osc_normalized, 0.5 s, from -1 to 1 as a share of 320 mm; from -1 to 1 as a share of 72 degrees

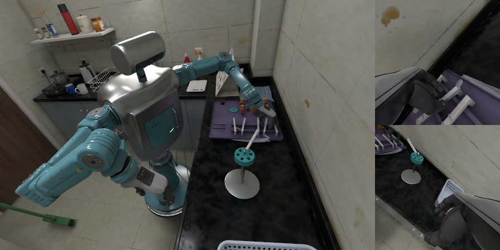R 489 -309 312, -24 -9 -97, 84 47 -26, 52, tips 15 14 124, 21 80 125, 4 80 125. L 540 445 56, 2 -3 -100, -96 -29 -1, 20, tips 15 -29 125, 24 -64 126, 6 -64 125. Base. Camera 782 -397 766, -58 53 -62, 75 65 -14

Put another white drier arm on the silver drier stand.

[0.000, 0.000, 0.000, 0.000, 0.000, 0.000, -0.08, 0.000, 0.000, 0.000, 0.000, 0.000, 0.000, 0.000, 0.000, 0.000, 0.017, -0.084, 0.047, -0.002, 0.005, 0.041, 0.59, 0.000, 0.000, 0.000, 0.000, 0.000, 0.000, 0.000, 0.000, 0.000, 0.000, 0.000, 0.000]
